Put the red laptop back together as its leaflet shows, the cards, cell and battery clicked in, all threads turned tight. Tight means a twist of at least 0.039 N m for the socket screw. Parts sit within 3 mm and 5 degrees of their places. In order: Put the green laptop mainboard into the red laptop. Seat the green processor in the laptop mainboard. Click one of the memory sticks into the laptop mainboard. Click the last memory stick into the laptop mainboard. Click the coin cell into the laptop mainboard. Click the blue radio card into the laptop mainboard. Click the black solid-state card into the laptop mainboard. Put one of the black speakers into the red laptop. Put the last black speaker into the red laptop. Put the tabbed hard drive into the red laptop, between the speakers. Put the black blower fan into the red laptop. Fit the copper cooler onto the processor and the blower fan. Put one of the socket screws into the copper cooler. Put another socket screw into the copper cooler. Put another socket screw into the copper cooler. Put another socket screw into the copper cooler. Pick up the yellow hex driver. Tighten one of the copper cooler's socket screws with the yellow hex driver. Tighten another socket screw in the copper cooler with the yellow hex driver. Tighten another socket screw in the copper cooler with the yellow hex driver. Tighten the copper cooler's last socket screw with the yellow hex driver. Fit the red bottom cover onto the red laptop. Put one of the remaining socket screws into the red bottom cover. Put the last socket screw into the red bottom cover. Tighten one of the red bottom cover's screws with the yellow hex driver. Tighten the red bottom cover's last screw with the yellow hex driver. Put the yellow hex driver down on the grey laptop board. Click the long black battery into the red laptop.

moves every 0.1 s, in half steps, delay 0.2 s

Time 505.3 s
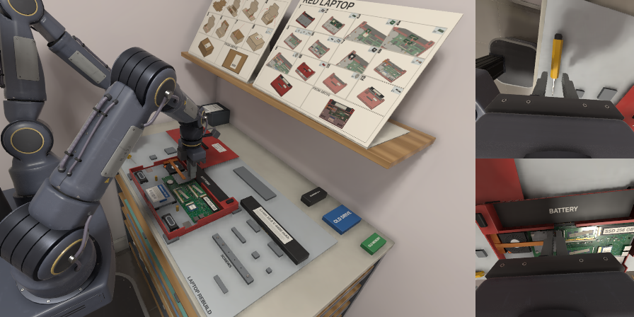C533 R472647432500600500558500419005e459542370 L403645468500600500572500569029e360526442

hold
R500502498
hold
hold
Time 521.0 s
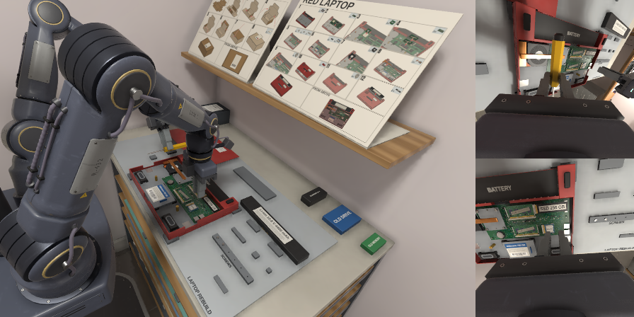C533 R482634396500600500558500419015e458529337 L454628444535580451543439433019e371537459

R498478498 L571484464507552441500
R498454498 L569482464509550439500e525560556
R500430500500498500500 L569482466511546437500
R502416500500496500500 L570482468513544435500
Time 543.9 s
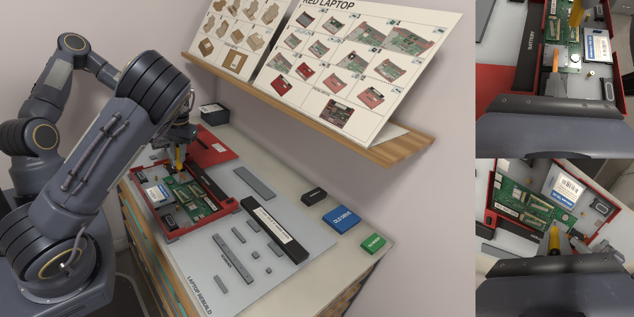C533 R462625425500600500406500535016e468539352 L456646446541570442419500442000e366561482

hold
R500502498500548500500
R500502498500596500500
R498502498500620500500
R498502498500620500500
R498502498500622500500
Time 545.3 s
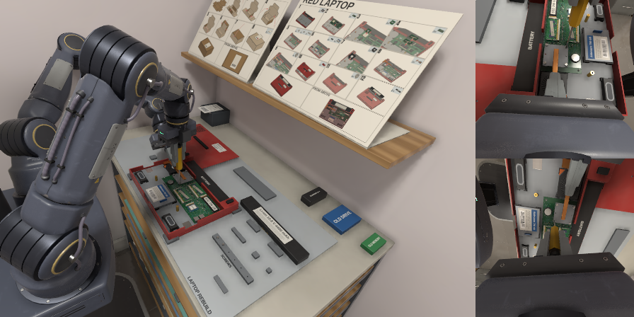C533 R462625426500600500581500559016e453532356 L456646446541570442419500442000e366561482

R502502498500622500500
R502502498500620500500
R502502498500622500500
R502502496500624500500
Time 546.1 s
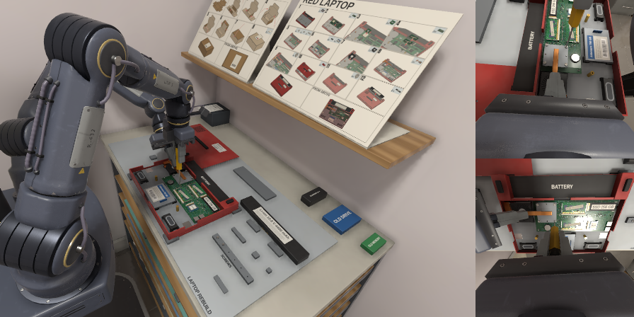C533 R463625426499600500546501411016e439529361 L456646446541570442419500442000e366561482

R500502496500624500500
R500502496500620500500
R500502496500620500500
R500502496500622500500e448508526
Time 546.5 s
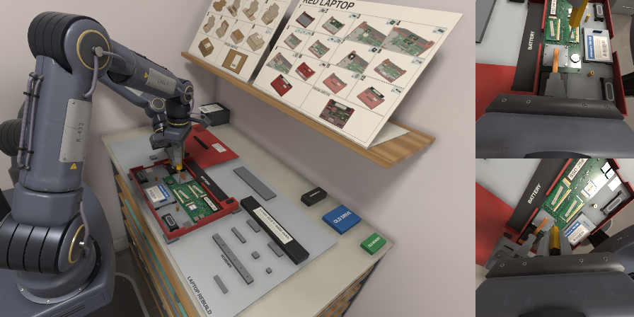C533 R463625425500600500472500404016e433529363 L456646446541570442419500442000e366561482

R498502496500620498500
R498502496498624498500
R498502496498624500500
R500502498500620500500
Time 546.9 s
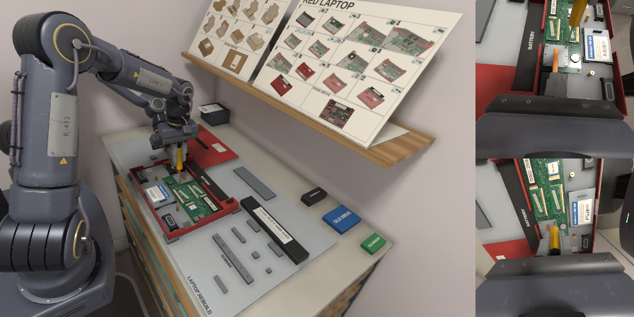C533 R463625425500600500405500468016e421531369 L456646446541570442419500442000e366561482

R498502496500612500500e450524530
R498500498500572498500e456522528
R500498498500528498500
R500496498498482500500e496502502
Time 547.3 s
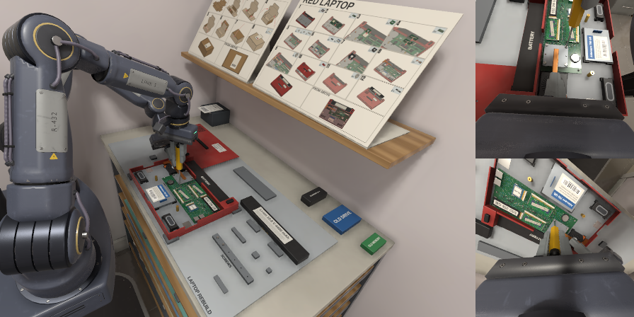C533 R462625425499600501412499547016e412534374 L456646446541570442419500442000e366561482

R502492496500452500500
R502492496500418500500
R502494496500390500500
R502496498500378500500e554478469
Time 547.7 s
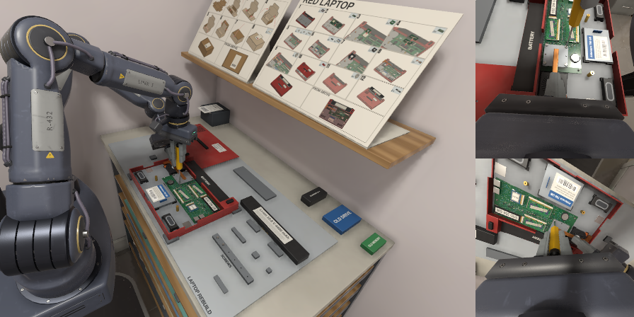C533 R463624425500600500405500530016e414533372 L456646446541570442419500442000e366561482

R502498500500378500500
R502498500500376500500
R500498500500376500500
R500498500500374500500
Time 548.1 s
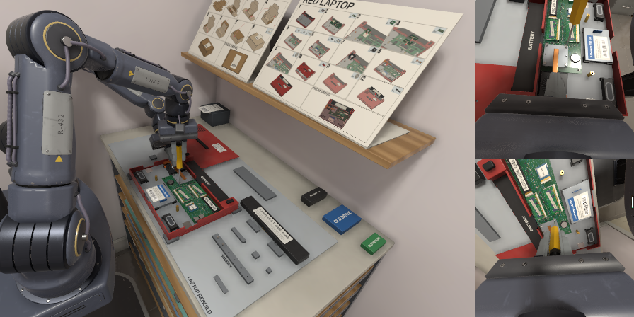C533 R463624425500600500415500447016e424529367 L456646446541570442419500442000e366561482

R500498500500376500500
R500498500500376500500
R500498498500378500500
R500498498500374500500
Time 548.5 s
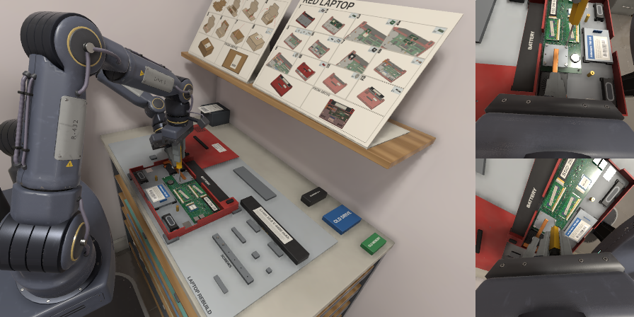C533 R463623426500600500488500401016e433528362 L456646446541570442419500442000e366561482

R498500498500376500500
R498500500500376500500
R498498498500378500500
R498498498500378500500
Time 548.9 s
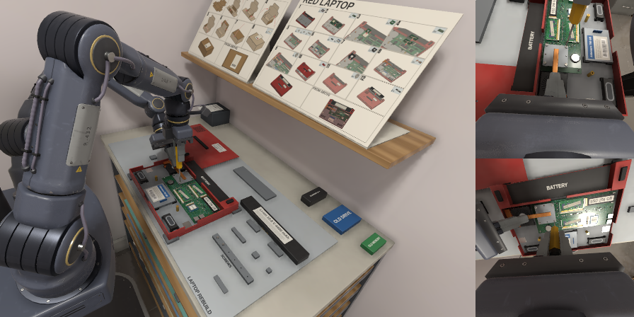C533 R463624426500600500571500429016e442529359 L456646446541570442419500442000e366561482

R498500498500374500500
R498500498500376500500e528508494
R498498496500376500500
R498498496500376498500
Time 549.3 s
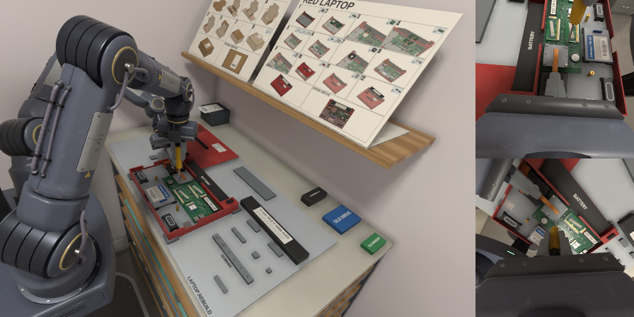C533 R463624426500600500599500511016e449530357 L456646446541570442419500442000e366561482

R500498496500378498500
R498498496500376500500
R498500496500374500500
R500500496500376500500
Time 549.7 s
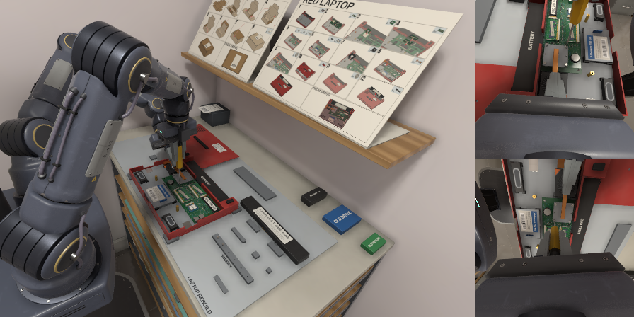C533 R462623426500600500555500584016e455532354 L456646446541570442419500442000e366561482

R500500496500378500500
R500498496500378500500
R500500496500376500500
R502500496500372500500
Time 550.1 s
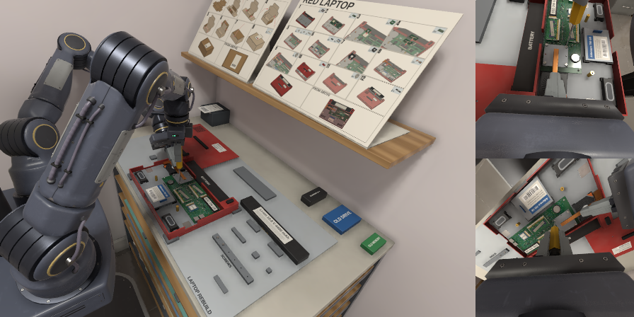C533 R462624425500600500480500598016e460534353 L456646446541570442419500442000e366561482

R502502496500380500500
R500504498500424500500
R498508498500470500500
R500506498
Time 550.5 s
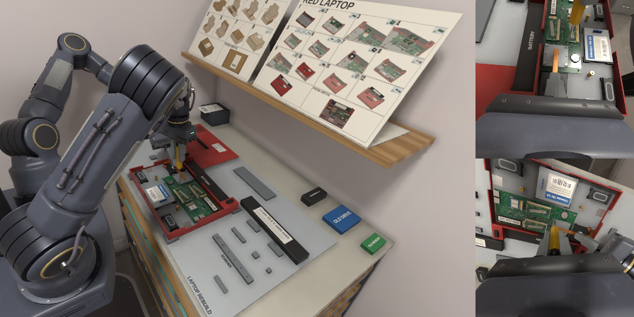C533 R463624425500600500408500540016e468538352 L456646446541570442419500442000e366561482

hold
hold
R500502498500550500500
R498502498500596500500
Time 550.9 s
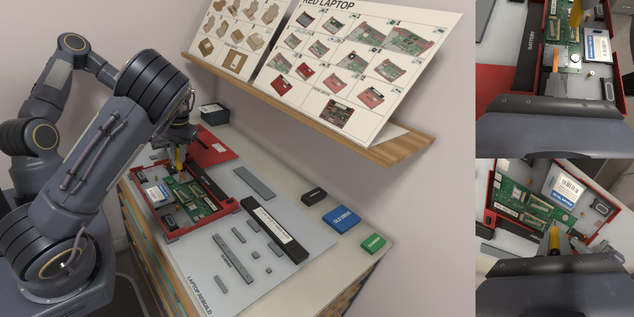C533 R462625425500600500406500535016e468539352 L456646446541570442419500442000e366561482

R498502498500620498500e463480509
R498502498500620498500
R500502500500620500500
R500502500500620500500
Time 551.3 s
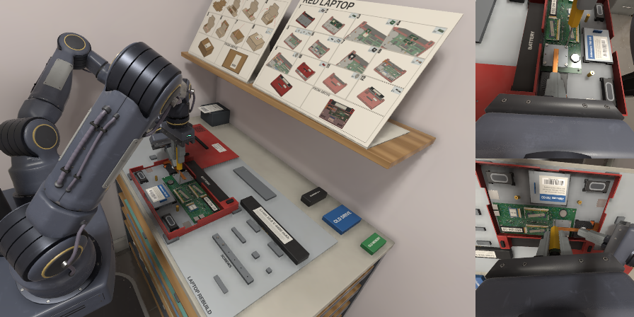C533 R462625425500600500446500584016e462535353 L456646446541570442419500442000e366561482

R500502500500624500500
R500502498500622500500
R500502498500624500500
R500502498500624500500
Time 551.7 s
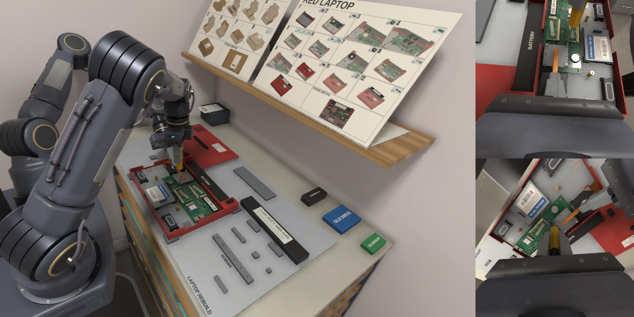C533 R462625426500600500528500596016e456533355 L456646446541570442419500442000e366561482

R500502498500624500500
R502502498500620500500
R502502498500624500500e461490517
R502502498500624500500
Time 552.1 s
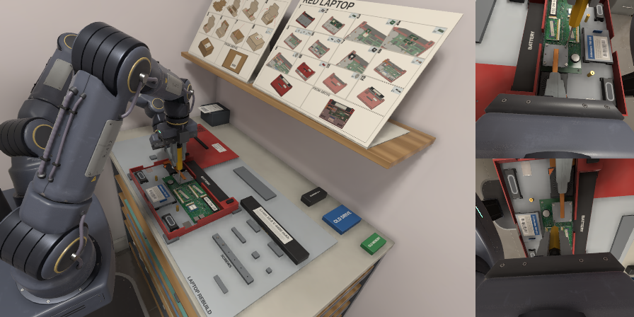C533 R462625426500600500591500541016e450531357 L456646446541570442419500442000e366561482

R502502498500622500500
R502502498500620500500
R502502496500622500500
R500502496500624500500
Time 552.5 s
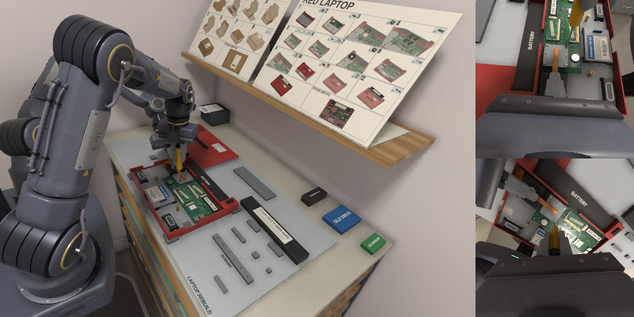C533 R463625426500600500591500458016e443529360 L456646446541570442419500442000e366561482

R500502496500622500500
R500502496500622500500
R500502496500620500500
R500502496500620500500
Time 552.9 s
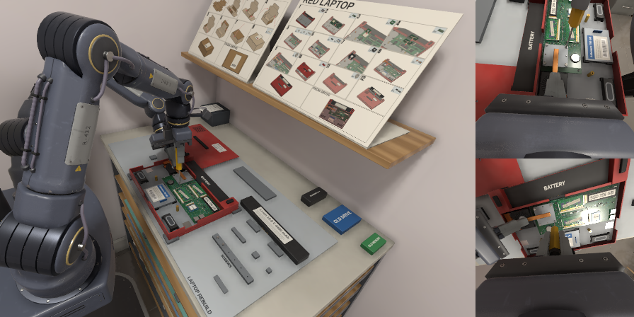C533 R463625426500600500526500403016e435529362 L456646446541570442419500442000e366561482

R500502496500620500500e452506522
R498502496500622498500
R498502496500624498500
R498502496500622500500
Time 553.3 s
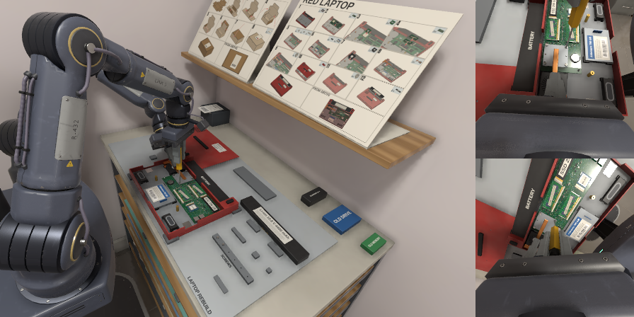C533 R463625425499600500444500417016e426530366 L456646446541570442419500442000e366561482

R500502496500622500500
R498502496500622500500
R498502496500620500500
R498502498498614500500e445528537
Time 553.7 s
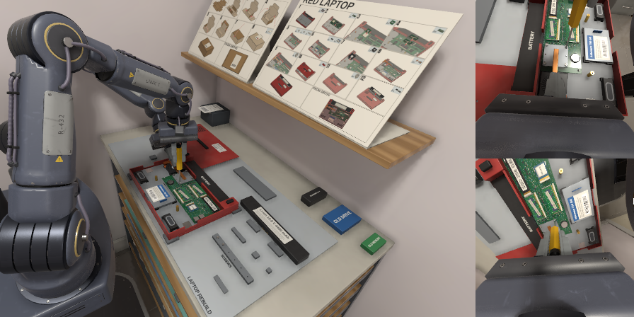C533 R463625425500600500401500489016e417532371 L456646446541570442419500442000e366561482

R498500498498574500500
R498498498498528498500e469518519
R500496496500484498500
R500492496500454500500
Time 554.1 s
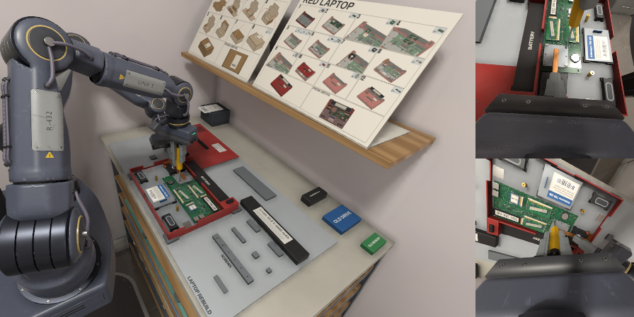C533 R462625425500600500414500550016e409536376 L456646446541570442419500442000e366561482

R502492496500420500500
R502494498500394500500
R502496498500380500500
R502498498500380500500
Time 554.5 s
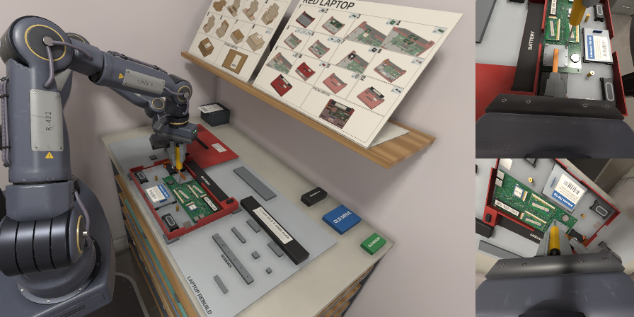C533 R463624425500600500401500511016e414533372 L456646446541570442419500442000e366561482

R502498500500380500500
R500498500500380500500
R500498500500378500500
R500498498500380500500
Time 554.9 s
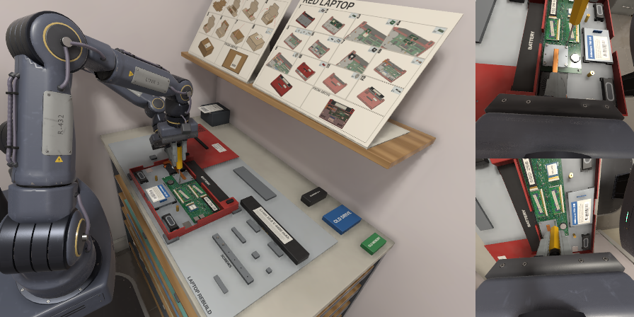C533 R463624425500600500427500432016e424530367 L456646446541570442419500442000e366561482

R500498500500378500500
R500498500500378500500
R500500500500380500500
R500498498500380500500
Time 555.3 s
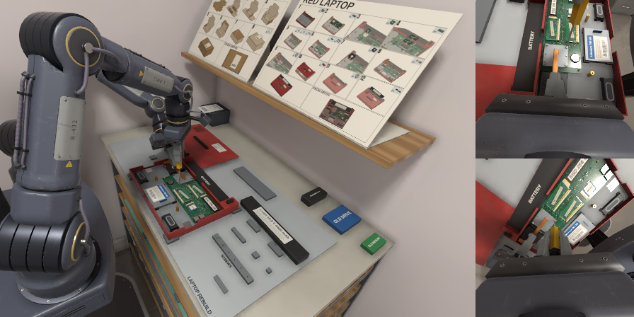C533 R463624426500600500505500400016e433529363 L456646446541570442419500442000e366561482

R498498498500378500500
R498498498500380500500
R498500498500378500500
R498500498500382500500
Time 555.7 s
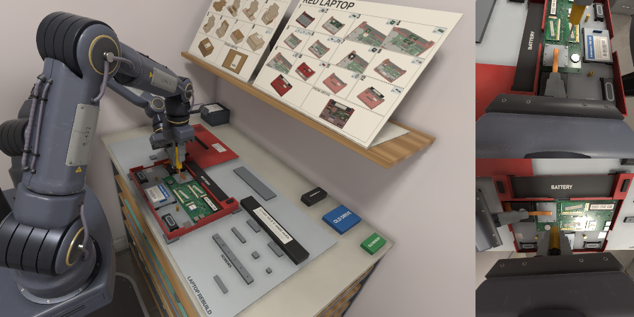C533 R463624426500600500580500440016e441529359 L456646446541570442419500442000e366561482

R498498498500382500500
R498498498500380500500
R498498496500380500500e525506492
R498500496500380498500
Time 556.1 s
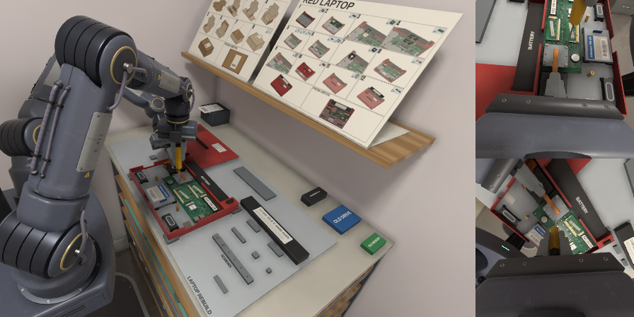C533 R462624426500600500598500521016e449530357 L456646446541570442419500442000e366561482

R498500496500380498500
R500498496500378500500
R500500496500378500500
R500502496500388500500
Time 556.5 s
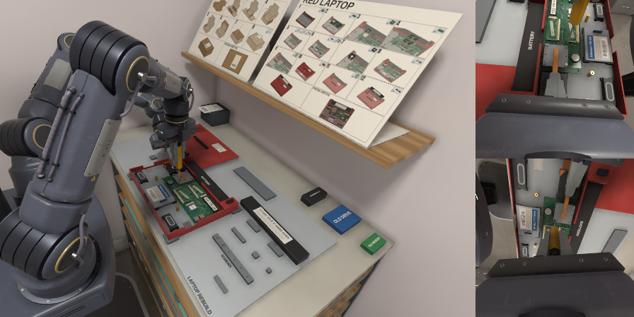C533 R462624426500600500547500588016e454532355 L456646446541570442419500442000e366561482

R500506496500428500500
R500508498500470500500
hold
hold
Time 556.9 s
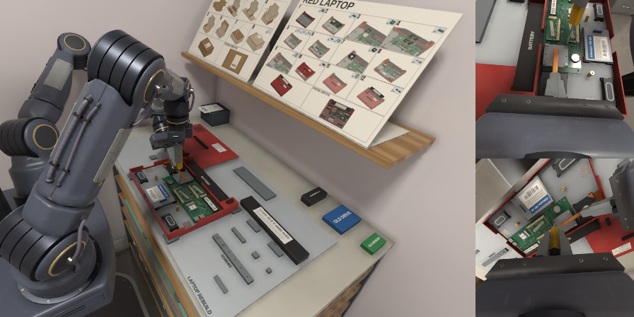C533 R462624425500600500484500599016e459534354 L456646446541570442419500442000e366561482

hold
hold
R500502498500550500500
R500502498500598500500
R500502500500620500500
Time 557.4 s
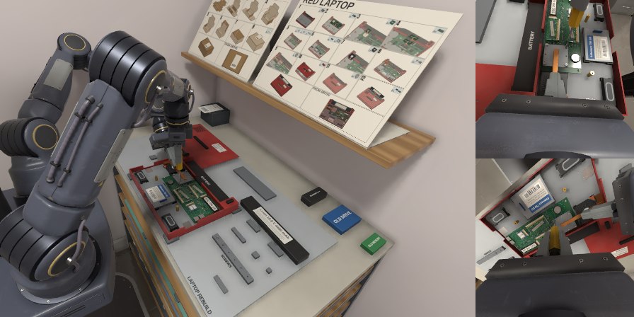C533 R462625425500600500487500599016e458533354 L456646446541570442419500442000e366561482

R502502500500622500500
R502502498500624500500
R502502498502626500500e461488513
R502502498502626500500
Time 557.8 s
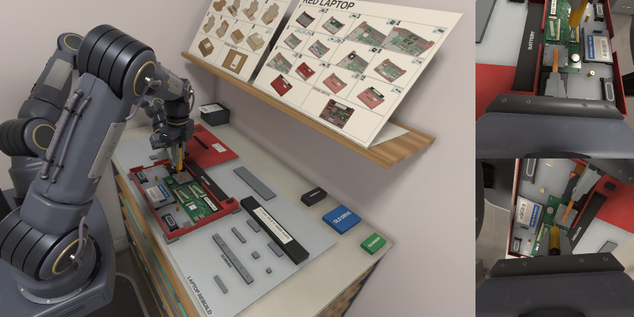C533 R462625426500600500565500576016e452531356 L456646446541570442419500442000e366561482

R502502498500626500500
R502502498500626500500
R502502498500626500500
R502502498500624500500
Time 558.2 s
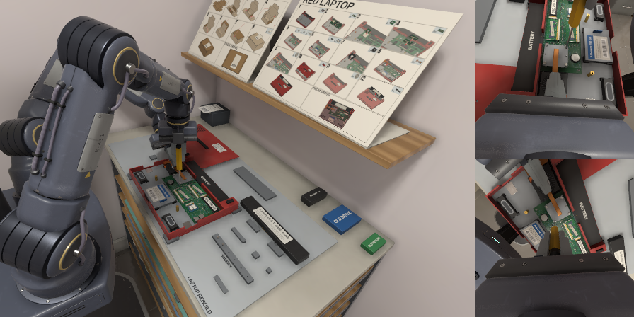C533 R463625426500600500600500497016e444529359 L456646446541570442419500442000e366561482

R502502498500624500500
R502502496500626500500
R500502496500624498500
R500502496500624498500
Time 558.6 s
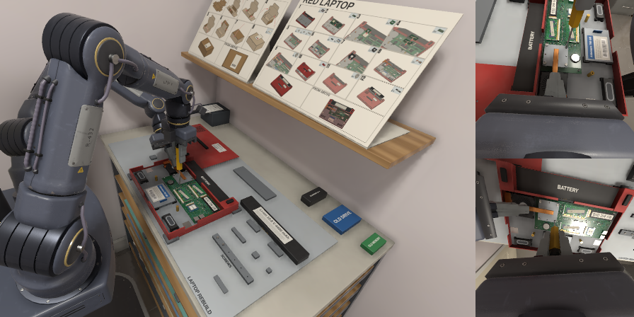C533 R463625426499600500561500421016e437529362 L456646446541570442419500442000e366561482

R500502496500626500500e452504522
R502502496500626500500
R500502496500626498500
R500502496500626498500
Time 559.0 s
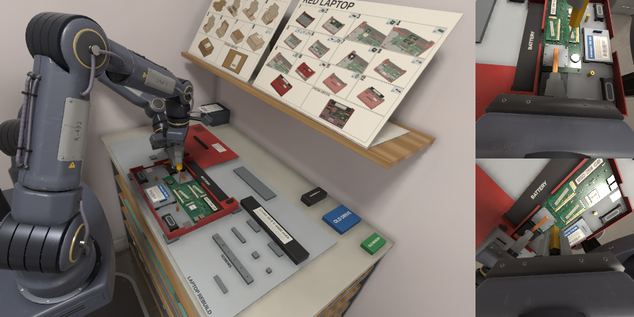C533 R463625425499600500478500403016e429529365 L456646446541570442419500442000e366561482

R500502496500628498500
R500502496500626500500
R498502496500624498500
R498502496500624498500
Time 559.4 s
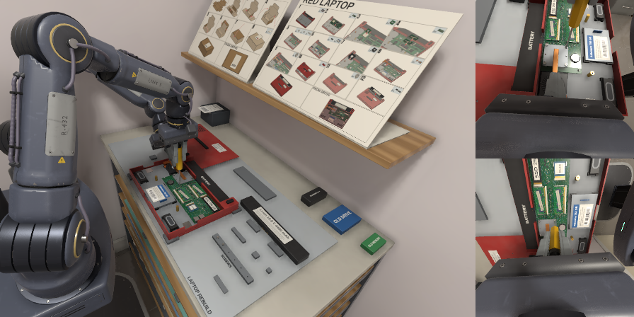C533 R463625425499600500415499447016e422531369 L456646446541570442419500442000e366561482

R498502496500616498500
R500502496500576500500
R500502498500530500500
hold
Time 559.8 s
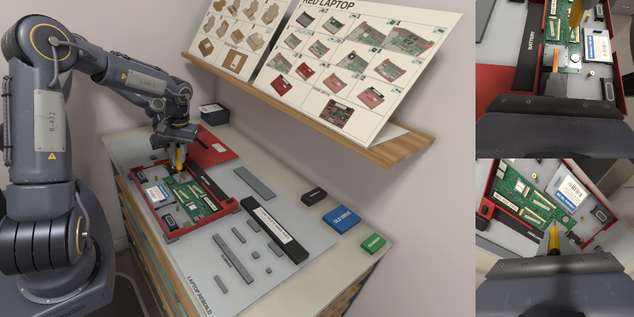C533 R462625425500600500407500536016e412535374 L456646446541570442419500442000e366561482

hold
R500502496500502498500
hold
hold
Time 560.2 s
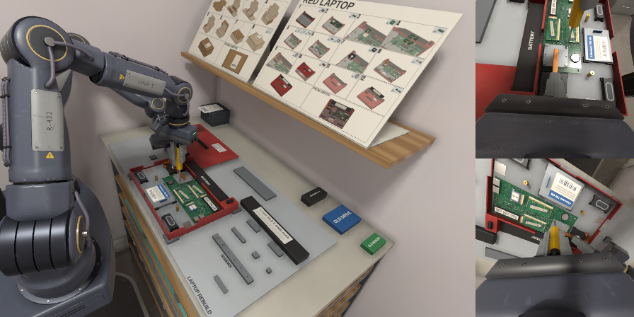C533 R462625425500600500409500541016e411535374 L456646446541570442419500442000e366561482

hold
hold
hold
hold
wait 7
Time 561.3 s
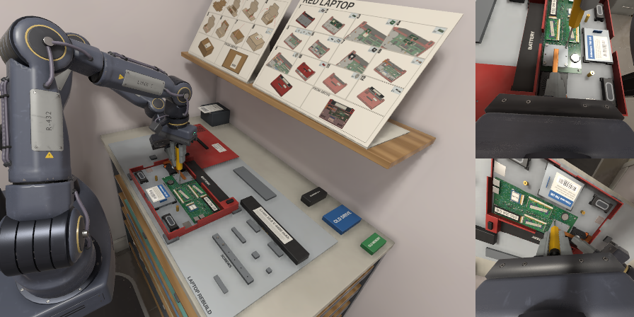C533 R462625425500600500409500542016e411535374 L456646446541570442419500442000e366561482

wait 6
R500500498
R500498498500496500500
R502496496500478500500
R502492496500452500500
R502492496500422500500
R500494498500400500500e533486481
R500496500500388500500
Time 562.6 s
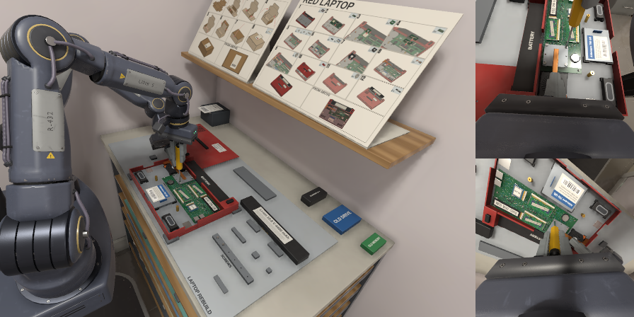C533 R463624425500600500402500520016e415533372 L456646446541570442419500442000e366561482

R502498500500386500500
R502498498500384500500
R502498498500386500500
R500498500500386500500
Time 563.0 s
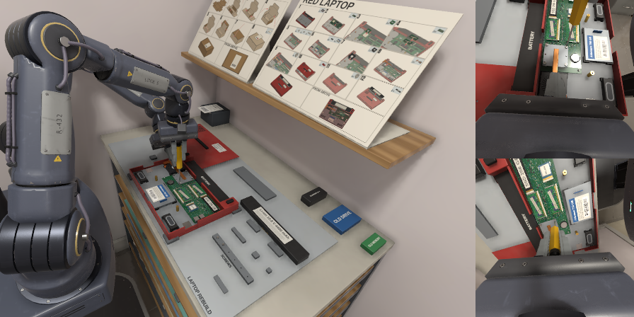C533 R463624425500600500418500443016e423530367 L456646446541570442419500442000e366561482

R500498500500386500500
R500500500500386500500
R500502498500394500500
R500506498500430500500
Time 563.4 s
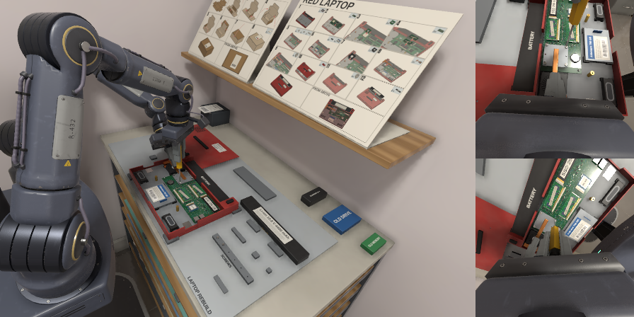C533 R463624426500600500486500401016e431529363 L456646446541570442419500442000e366561482

R500508498500474500500
hold
hold
hold
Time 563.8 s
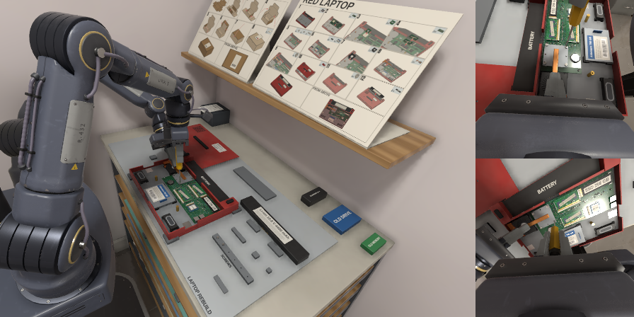C533 R463624426500600500527500404016e435529362 L456646446541570442419500442000e366561482

R498504498
R498502498502506500500
R498500498502524500500
R498502498502538502500
R500502498500512502500
R500504498500476500500
